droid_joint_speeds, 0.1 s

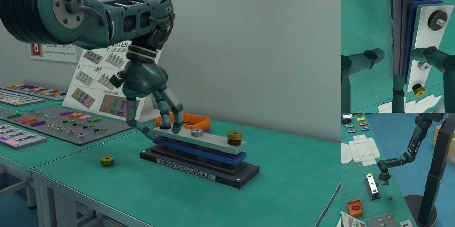R joints -54 10 89 12 -113 42, 309 295 102, 36 10 -93, 90 24 37, 46, tips 0 -31 152, 27 16 152, -27 15 152. Torso joints 834. Base. Camera 250 -390 313, 10 96 -25, 99 -11 0

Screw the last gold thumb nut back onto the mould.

[-0.18, -0.20, 0.11, -0.45, 0.02, -1.48, 0.69, 0.000, 0.000, 0.000, 0.000, 0.000, 0.000, 0.000, 0.000, 0.000, 0.000, 0.000, 0.000, 0.00]
